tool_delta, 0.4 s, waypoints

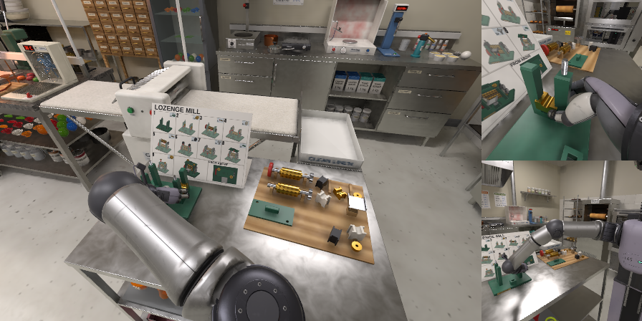R -218 597 532, 15 70 70, 97 2 -23, 22, tips 12 21 104, 20 56 106, 5 56 105, -8 36 47. Base. Head -78 40. Camera 661, 0 64 76, 100 0 0

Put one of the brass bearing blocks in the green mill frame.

R491500509500500500504t500498500i500503500m500502500r500499501 B500500500
